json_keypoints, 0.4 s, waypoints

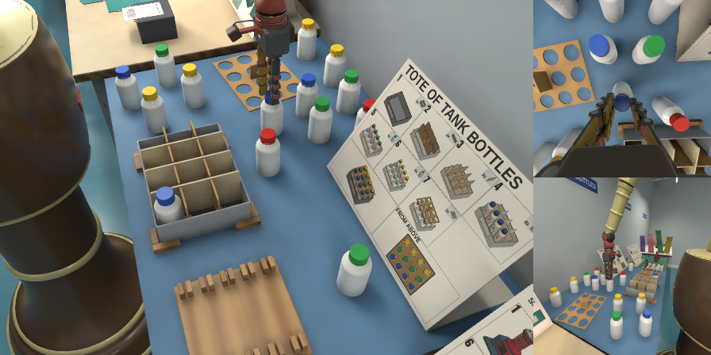R 617 -59 124, 1 0 -100, -1 -100 0, 32. Base. Camera 322 -855 777, 22 63 -75, 94 -34 0
{"arm": {"points": [616.2, -58.8, 243.8, 617.4, -33.6, 123.6, 616.6, -85.1, 123.9]}, "base": [0.0, 0.0, 0.000]}

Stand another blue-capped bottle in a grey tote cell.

{"arm": {"points": [594.7, -69.9, 313.9, 595.8, -48.6, 193.9, 595.1, -92.4, 194.0]}, "base": [0.2, 0.1, 0.000]}
